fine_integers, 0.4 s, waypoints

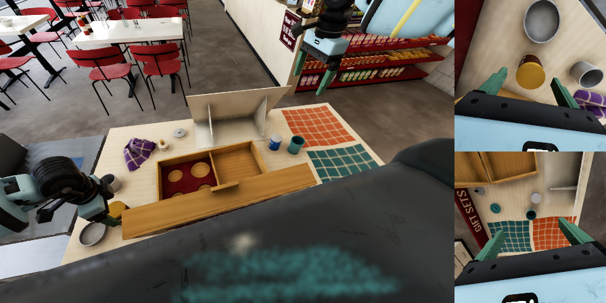R 501 -408 356, 0 1 -100, 100 1 0, 110. L 390 273 96, 1 0 -100, 96 27 1, 90. Base. Head -17 52. Camera 106 -22 621, 59 -18 -78, -30 -96 0
50078,-40801,35553,-22013,-22285,-112,11000,38964,27290,9583,18886,24985,163,9009,0,0,0,-3006,8998

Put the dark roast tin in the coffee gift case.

50098,-40820,35563,-22012,-22286,-117,11000,39103,27496,5126,18886,24984,167,9009,0,9,0,-3024,8992
